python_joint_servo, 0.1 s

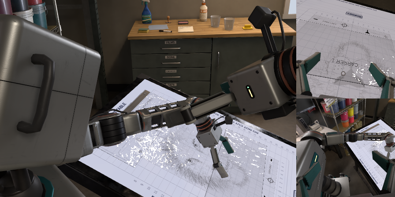R joints 98 41 -38 111 -81 97 -31, 346 -82 1457, -3 84 -54, 100 4 0, 144. L joints 75 11 -66 29 -115 78 -74, 801 151 936, 26 -44 -86, -88 -47 -2, 138. Torso joints 355. Camera -28 -406 1719, 56 69 -45, 76 -65 -5
right.servo_j([1.715, 0.713, -0.661, 1.939, -1.410, 1.696, -0.534])
right.gripper.move(0.144)
left.servo_j([1.311, 0.193, -1.146, 0.512, -2.003, 1.363, -1.291])
left.gripper.move(0.138)
torso.move(0.355)

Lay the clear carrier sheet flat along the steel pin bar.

left.gripper.move(0.113)
